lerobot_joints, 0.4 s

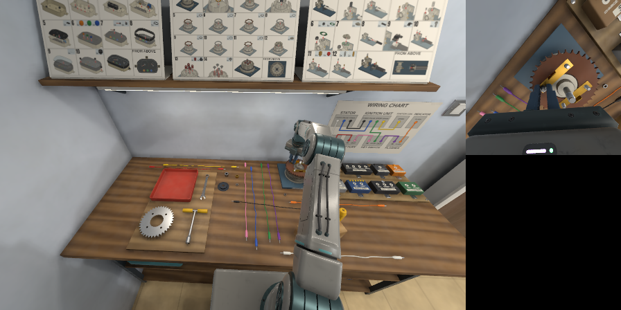R joints 17 61 7 55 -7 64 -149, 723 -162 100, 0 0 -100, -66 -75 0, 12. Torso joints 591. Base. Head 2 41. Camera 8 154 760, 75 3 -66, 4 -100 0
{"j1.pos": 16.9, "j2.pos": 61.3, "j3.pos": 7.2, "j4.pos": 54.6, "j5.pos": -7.1, "j6.pos": 64.5, "j7.pos": -149.1, "grip.pos": 11, "t1.pos": 591.0, "forward.pos": 0.0, "left.pos": 0.0, "turn_left.pos": 0.0, "pan.pos": 2.3, "tilt.pos": 41.2}

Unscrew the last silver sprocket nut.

{"j1.pos": 14.0, "j2.pos": 61.3, "j3.pos": 0.6, "j4.pos": 54.2, "j5.pos": -0.8, "j6.pos": 64.5, "j7.pos": -117.1, "grip.pos": 25, "t1.pos": 591.0, "forward.pos": 0.0, "left.pos": 0.0, "turn_left.pos": 0.0, "pan.pos": 2.3, "tilt.pos": 41.2}
